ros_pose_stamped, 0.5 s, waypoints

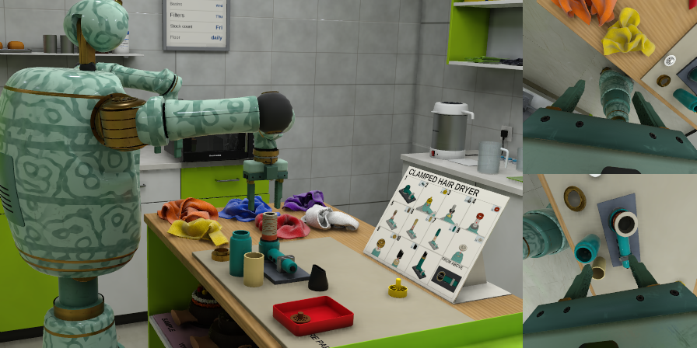R 467 -144 200, -1 -1 -100, 99 -16 -1, 65. L 375 270 286, 0 0 -100, 26 -96 0, 86. Base. Camera -486 -1582 647, 54 82 -21, 84 -54 3
right_pose: {position: {x: 0.4665, y: -0.1435, z: 0.2003}, orientation: {x: 0.763, y: 0.646, z: -0.005, w: 0.001}}
right_gripper: {position: 0.0650}
left_pose: {position: {x: 0.3755, y: 0.2703, z: 0.2860}, orientation: {x: -0.991, y: -0.133, z: 0.002, w: 0.001}}
left_gripper: {position: 0.0856}
base: {forward: 0.0000, left: 0.0000, turn_left: 0.000}

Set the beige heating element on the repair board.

right_pose: {position: {x: 0.5146, y: -0.0990, z: 0.1906}, orientation: {x: 0.763, y: 0.646, z: -0.004, w: 0.001}}
left_pose: {position: {x: 0.3756, y: 0.2703, z: 0.2860}, orientation: {x: -0.991, y: -0.133, z: 0.002, w: 0.000}}
base: {forward: -0.0001, left: -0.0001, turn_left: 0.000}
